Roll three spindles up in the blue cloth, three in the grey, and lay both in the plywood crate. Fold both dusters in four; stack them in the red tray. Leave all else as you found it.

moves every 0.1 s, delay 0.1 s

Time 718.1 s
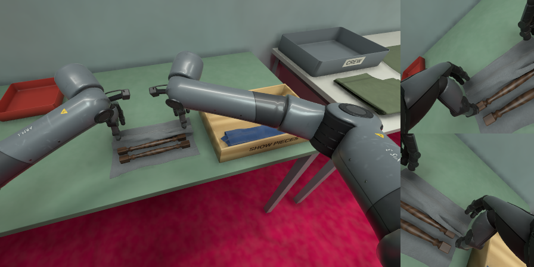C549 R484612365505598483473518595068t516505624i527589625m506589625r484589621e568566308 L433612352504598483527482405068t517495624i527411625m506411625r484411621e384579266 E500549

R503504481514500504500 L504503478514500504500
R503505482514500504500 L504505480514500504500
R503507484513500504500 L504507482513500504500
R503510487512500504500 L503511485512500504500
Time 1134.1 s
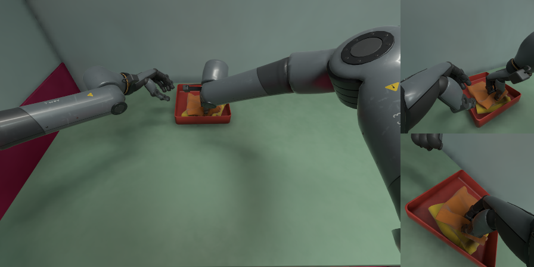C549 R505624392501599489492511599001t517539625i524557625m506555625r487551621e562535310 L471599385563577511487524404033t517478623i526429625m506429625r485429621e387558282 E500549

Rt500504499i499493500m500492499
Ri499492498m500496498
Rt501511497i500494498m500495497
Rt501519495i499493497m500494496
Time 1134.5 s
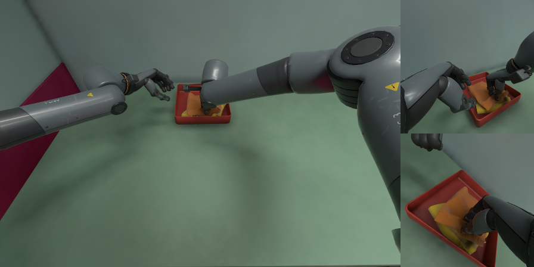C549 R505624392501599489492511599000t516536626i524554626m506552627r487547621e562535311 L471599385563577511487524404033t517478623i526429625m506429625r485429621e388558282 E500549

Rt502524493i499489496m500491496
Rt502525491i499488495
Rt502524492i499487495m500490495
R500500499
hold
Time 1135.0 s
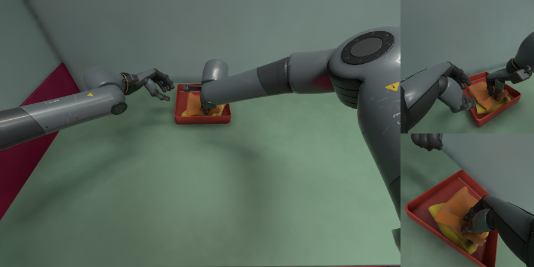C549 R505624392501599489492511599000t516539625i524555626m506555627r487547621e562535311 L471599385563577511487524404033t517478623i526429625m506429625r485429621e388558282 E500549

hold
hold
R500500499
hold
hold
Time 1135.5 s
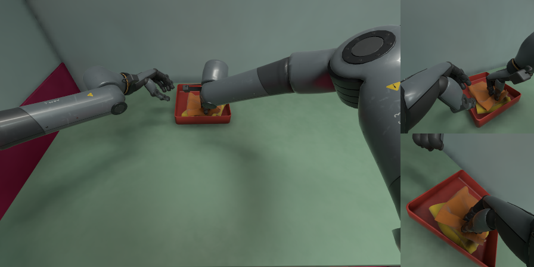C549 R505624391501599489492511599000t517540625i524555626m506555627r487547621e562535310 L471599385563577511487524404033t517478623i526429625m506429625r485429621e388558282 E500549

hold
R500501499
hold
R501500499
hold
R500500499
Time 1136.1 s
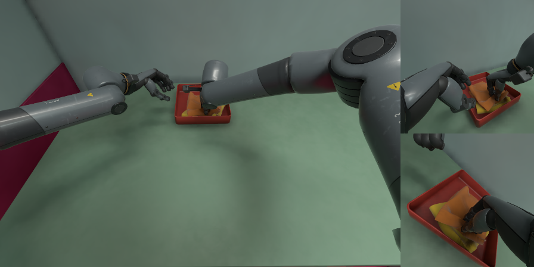C549 R505624391501599489492511599000t517540625i524555626m506555627r487547621e562535310 L471599385563577511487524404033t517478623i526429625m506429625r485429621e388558282 E500549

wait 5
R500500500
R500498500501500501500
R500496500
R501494500501500502500
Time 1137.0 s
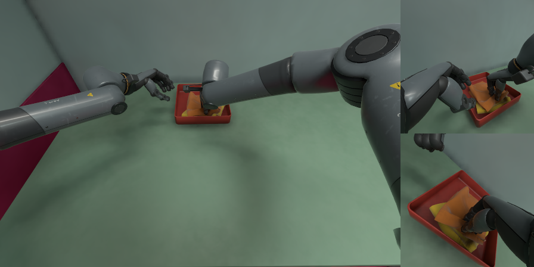C549 R506624391501600490492510599000t517540625i524555626m506555627r487547621e563535310 L471599385563577511487524404033t517478623i526429625m506429625r485429621e388558282 E500549

R500492500501500502500
R500491501501500502500
R501490501502501503500
R501490501502501503500
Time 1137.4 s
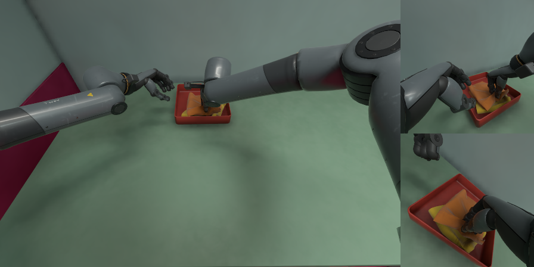C549 R505620391497600492492508599000t517540625i524555626m506555627r487547621e565533310 L471599385563577511487524404033t517478623i526429625m506429625r485429621e388558282 E500549

R501489502502500503500e504492498
R501488503503500504500
R501487503503501504500
R501486504503501504500
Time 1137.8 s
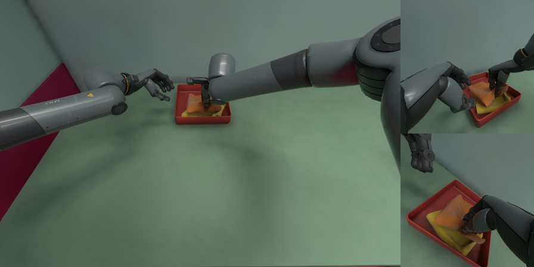C549 R506616392492600496492504600000t517540625i524555626m506555627r487547621e568530309 L471600385563577511487524404033t517478623i526429625m506429625r485429621e388558282 E500549

R501486505504501505500
R501486504504501505500
R502486504504501505500
R501486504504501505500
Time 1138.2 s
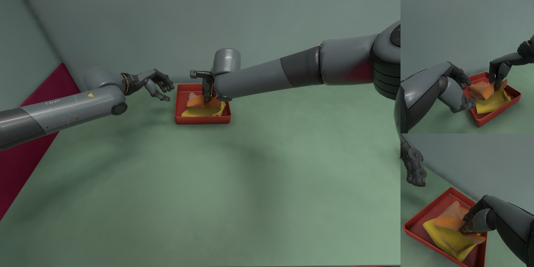C549 R506610394485599502494497600000t517540625i524555626m506555627r487547621e572529307 L471600385563577511487524404033t517478623i526429625m506429625r485429621e388559282 E500549

R501487504504501504500
R501489504503500503500
R501493502502500503500
R500496501
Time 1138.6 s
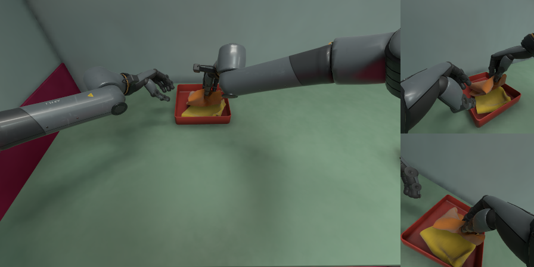C549 R506604396480598507495492600000t517540625i524555626m506555627r487547621e575528306 L471600385563577511487524404033t517478623i526429625m506429625r485429621e388559282 E500549

R500498501
hold
hold
hold
hold
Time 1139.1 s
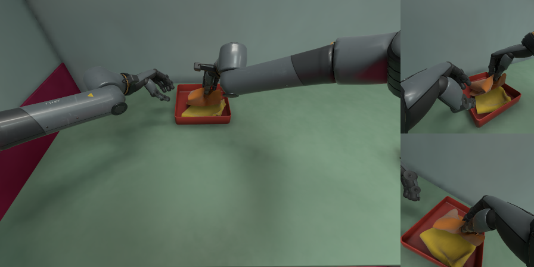C549 R506604397479597508495491600000t517540625i524555626m506555627r487547621e576528306 L471600385563577511487524404033t517478623i526429625m506429625r485429621e388559282 E500549

L502500501498500499500t500502500i500497500m500498500r500497500
L504501503496499499500t500508500i501492500m500492500r499492500
L507503505493498498500t500513500i501487500m500487500r499487500
L510505507490498497500m500489500
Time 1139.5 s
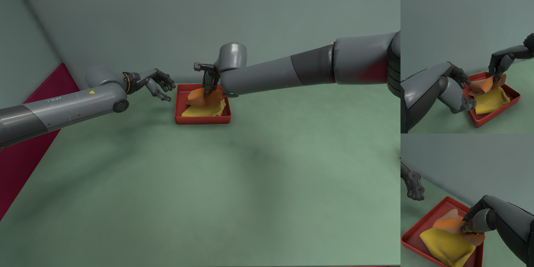C549 R506604397479597508495491600000t517540625i524555626m506555627r487547621e576528306 L472600386564576508489520403042t517483623i526424625m506424625r485423621e388558283 E500549

L513505509487497496500
L515505510486497496500
L515505509487497496500i500499500
L514505508489497497500
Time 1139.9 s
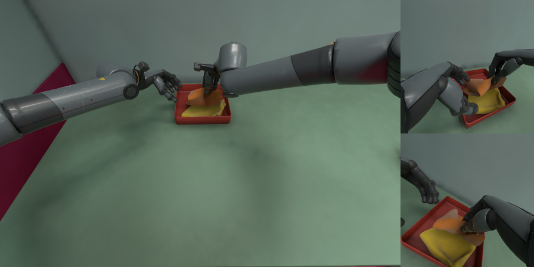C549 R506604397479597508495491600000t517540625i524555626m506555627r487547621e576528306 L478602389569572496493502400059t517491623i527416625m506415625r484415621e394558289 E500549

L512507506491497497500
L511507504493497498500
L510508503495497498500
L510508503496497498500
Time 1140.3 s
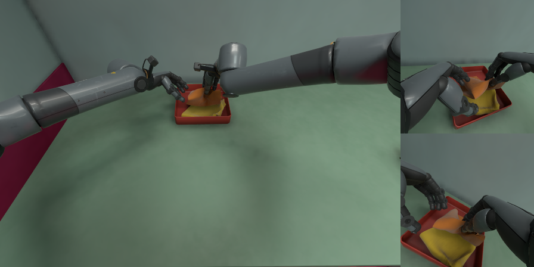C549 R506604397479597508495491600000t517540625i524555626m506555627r487547621e576528306 L484605392572568490498489401060t517491623i527415625m506415625r484415621e400560294 E500549

L509508502496498498500
L509507502497498499500
L508507502498498499500
L508506501
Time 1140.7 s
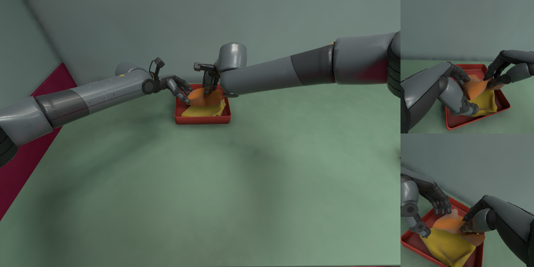C549 R506604397479597508495491600000t517540625i524555626m506555627r487547621e576528306 L488609393574566489500483401060t517491623i527415625m506415625r484415621e404562297 E500549

L506506500499500500500
L506506500
L506505501
L505504501
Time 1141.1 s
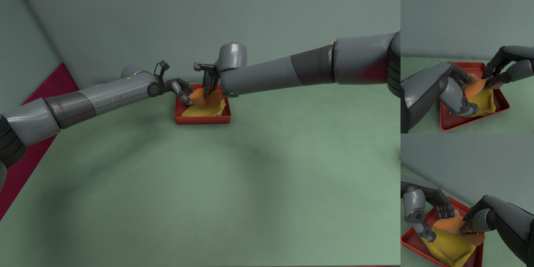C549 R506604397479597508495491600000t517540625i524555626m506555627r487547621e576528306 L491611393575566488500482402060t517491623i527415625m506415625r484415621e406563298 E500549

L503502500
L502501500
hold
hold
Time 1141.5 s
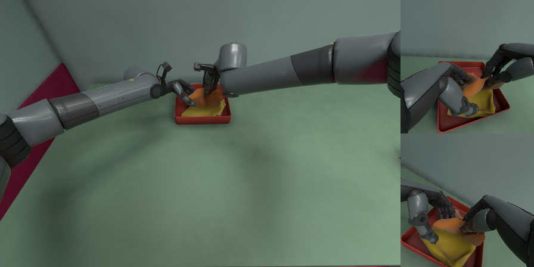C549 R506604397479597508495491600000t517540625i524555626m506555627r487547621e576528306 L492612393574566489501482402060t517491623i527415625m506415625r484415621e407564299 E500549

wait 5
L500500500501500500500t500499500i500501500m500501500r500501500
L500500499505499500500t500494500i500505500m500505500r500505500
L500501498508499500500
L500501498510500500500t500495500i500505500m500505500r500505500
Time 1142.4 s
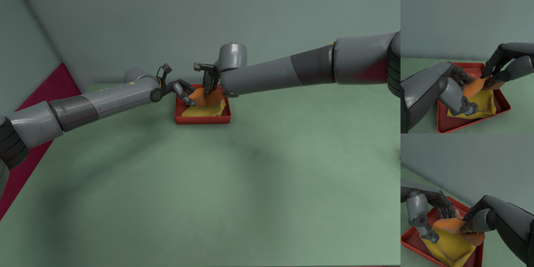C549 R506604397479597508495491600000t516540625i524555626m506555627r487547621e576528306 L492612393575566492501487401054t517488623i527418625m506418625r484418621e406564298 E500549

L500500499510500500500t500496500i500505500m500505500r500505500
L501500499506500500500t500496500i500505500m500505500r500505500
Lt500496500i500505500m500505500r500505500
Lt500496500i500505500m500505500r500505500
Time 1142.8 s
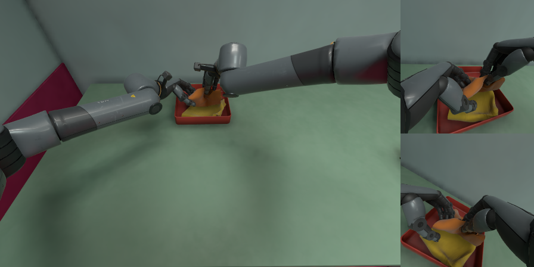C549 R506604397479597508495491600000t516540625i524555626m506555627r487547621e576528306 L492612393574567499501498400042t517483623i526424625m506424625r485424621e404567296 E500549

Lt500496500i500505500m500505500r500505500
Lt500496500i500505500m500505500r500505500
Lt500496500i500505500m500505500r500505500
Lt500496500i500505500m500505500r500505500
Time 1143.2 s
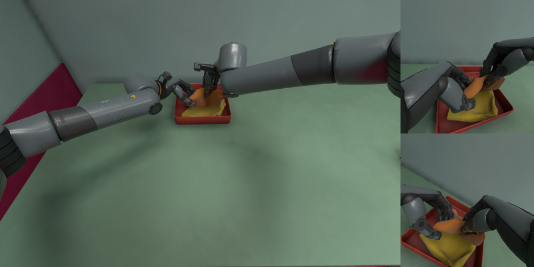C549 R506604397479597508495491600000t516540625i524555626m506555627r487547621e576528306 L492612393574567499501498400032t517478623i526430625m506430625r485430621e404568296 E500549

Lt500496500i500505500m500505500r500505500
Lt500496500i499505500m500505500r500505500
Lt500496500i499505500m500505500r500505500
Lt500496500i499506500m500505500r500505500
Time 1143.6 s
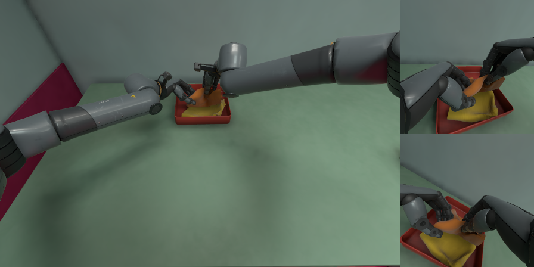C549 R506604397479597508495491600000t516540625i524555626m506555627r487547621e576528306 L492612393574567499501498400021t517474624i525436625m506437625r486437621e404568296 E500549

Lt500496500i499506500m500505500r500505500
Lt500495500i499506500m500505500r500505500
Lt500495500i499506500m500506500r500505500
Lt500495500i499506500m500506500r500505500
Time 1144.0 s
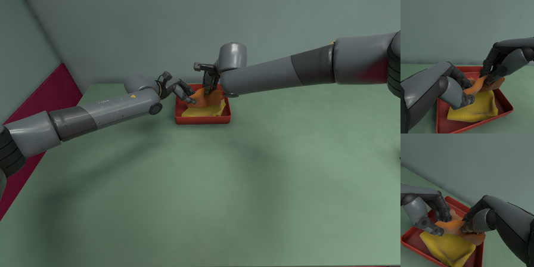C549 R506604397479597508495491600000t516540625i524555626m506555627r487547621e576528306 L492612393574567499501498400009t517469624i524443625m506443625r487443621e404567296 E500549

Lt500495500i499507499m500506500r500505500
Lt500495500i499507499m500506500r500505500
Lt500494500m500506500r500505500
Lt500496499i500503499m500503499r500504500
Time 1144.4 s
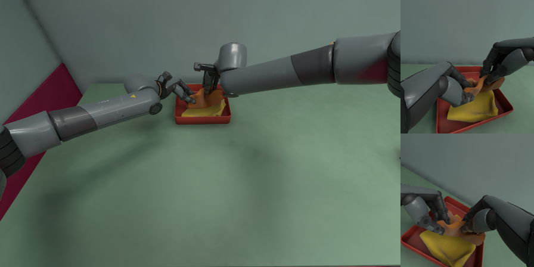C549 R506604397479597508495491600000t516540625i524555626m506555627r487547621e576528306 L492612393574567499501498400001t517466624i524448625m506449626r487449621e404567296 E500549

Lt501488496i499507497m500505497
Lt502481494i499511496m500507496
Lt502476492i499513495m500508496
hold
hold
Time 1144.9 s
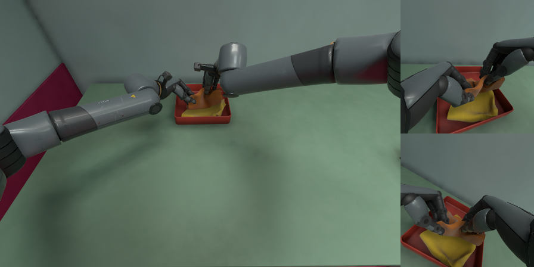C549 R506604397479597508495491600000t516540625i524555626m506555627r487547621e576528306 L492612393574567499501498400000t517466624i524450625m506450626r487452621e404567296 E500549

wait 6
R501498500500500501500 L500498500
R501496501 L500496501501500501500
R501493502500500503500e501495498 L500491502501500503500e500491503
R501489503501500504500 L501487503500500504500
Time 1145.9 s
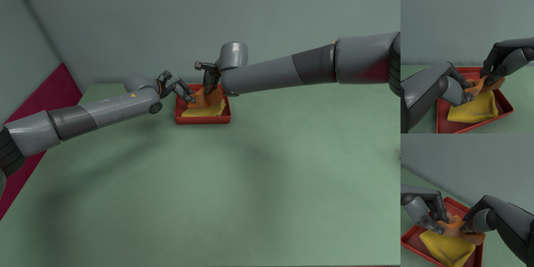C549 R506603397477597507495491600000t516540625i524555626m506555627r487547621e576528306 L492611393574568500501499400000t517466625i524450625m506450626r487452621e404567296 E500549

R502486504500500505500 L501484504500500505500
R502486505500500506500 L501483504500500506500
R502485506500500506500 L501481505500500506500
R503485505500500505500 L501481505500500506500
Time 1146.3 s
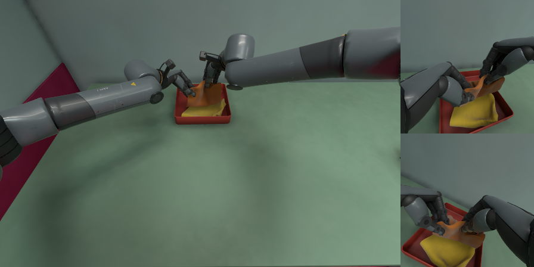C549 R507597399469595508496491599000t516540625i524555626m506555627r487547621e578526305 L492604395568573500501499400000t517466625i524450625m506450626r487452621e405562298 E500549

R502484504500500506500 L501482504499500506500
R502485504500500506500 L501482503499500506500
R503485503500500506500 L501481502500500506500
R503486501499500506500 L501481500500500506500
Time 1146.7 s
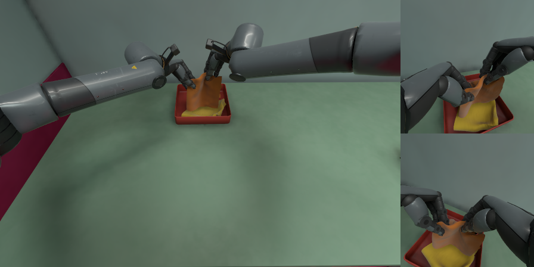C549 R507590401461592508497490599000t516540625i524555626m506555627r487547621e580525303 L492597397561579499502498400000t517466625i524450625m506450626r487452621e407556300 E500549

R502486499499499506500e505494496 L501481498499499506500
R502485498499499507500e506494495 L501481497499499507500
R502485497499499507500e507496495 L501481497499499507500
R502485497499499506500e507497495 L502481496499499507500
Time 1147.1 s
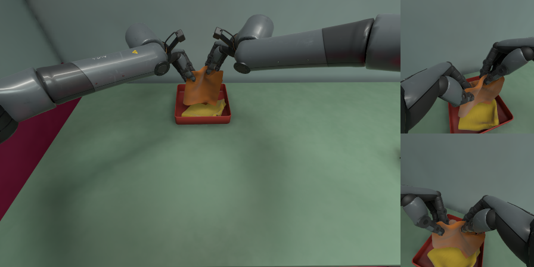C549 R508584401452588506497492600000t516540625i524555626m506555627r487547621e583523302 L493588396553585499503497400000t517466624i524449625m506450626r487452621e409550301 E500549

R502486498499498506500e507498496 L502481496499499507500
R502486497499498507500 L501482496499499506500
R503486497499499507500 L501483496499499506500
R502487495499499506500 L502483495499499507500
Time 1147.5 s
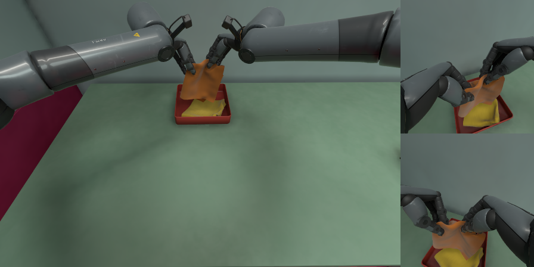C549 R509577399444583503495492600000t516540625i524555626m506555627r487547621e586523300 L493581395545589499506496400000t517466624i524449625m506450626r487452621e411545302 E500549

R502489493499499505500 L502484492499499507500e505483501
R502490491499499505500 L502486489499499506500e502484499
R501492488499499506500 L501487487499499505500e499490498
R501493486499499506500 L501489486499499505500e499491498
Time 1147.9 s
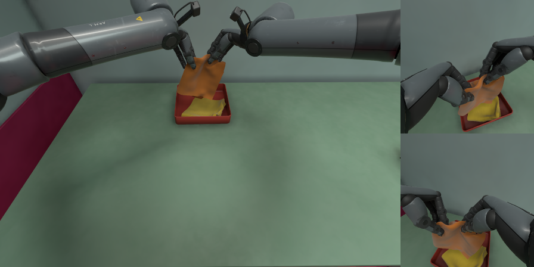C549 R509572396437578502494493600000t516540625i524555626m506555627r487547621e590523297 L493574391536593499508496400000t516466624i524449625m506450626r487452621e412538303 E500549

R501494486499498505500 L501489485499499505500
R501493485498498505500 L501490484499499506500
R501493485498499505500 L502490484498499506500
R501494485499499505500 L502490484498499505500
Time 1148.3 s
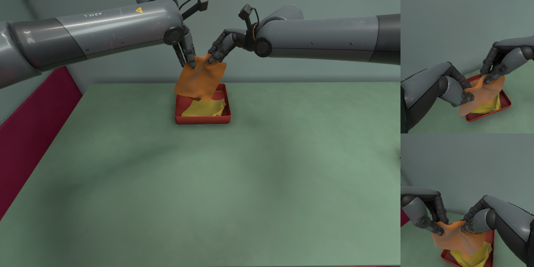C549 R509569390431572499493495600000t516540625i524555626m506555627r487547621e596523294 L493570384529596498510495401000t516466624i524449625m506450626r487452621e412534302 E500549

R501494487499499505500 L501491486499499505500
R501495489499499504500 L500492488499499504500
R500497492499499503500 L500495492499499503500
R500499495 L501497495
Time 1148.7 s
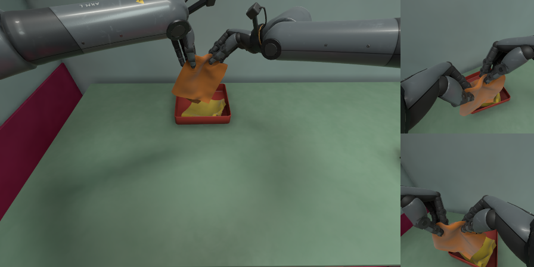C549 R510567384426567497492495600000t516540625i524555626m506555627r487547621e600522290 L494566379523597497512494401000t516466624i524449625m506450626r487452621e412531301 E500549

R500499498
hold
R500500500 L499499500
hold
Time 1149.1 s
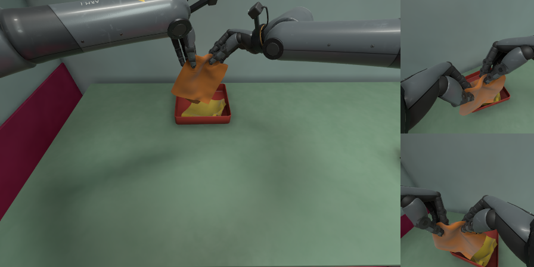C549 R510566383426567496492496600000t516540625i524555626m506555627r487547621e601523289 L494566378522598497513494401000t516466624i524449625m506450626r487452621e412530301 E500549

hold
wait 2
R501499500t502519493i499490496m500492496r500503501
Rt501499499i501506500m500508499r499512502
R501498500t500474500i502523501m500527499r497536502
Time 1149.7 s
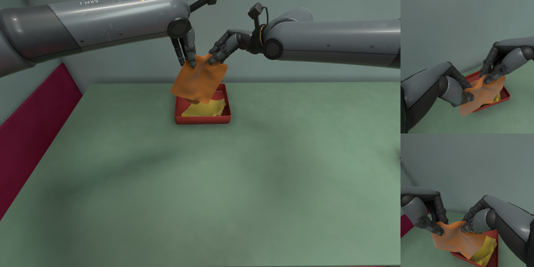C549 R510567383426567496491496600000t516539625i524555626m506555627r487548621e601523289 L494566378522598497513494401000t516466624i524449625m506450626r487452621e412530301 E500549

R501498499t501468499i503533499m500533499r497538500
R501499499t500468498m500523498r498526498
R501499500t500483498i501514498m500512498r499512497
R501498500
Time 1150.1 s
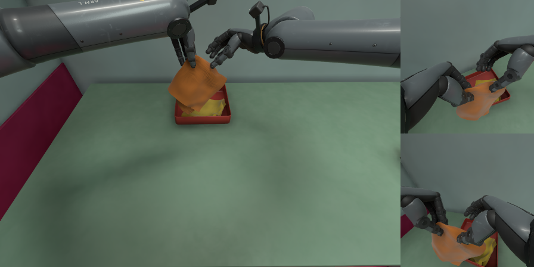C549 R510566383426567496492496600058t517511625i527585625m506586626r484586622e601523289 L494566378522598497513494401000t516466624i524449625m506450626r487452621e412530301 E500549

R501498500
hold
R501500500
hold
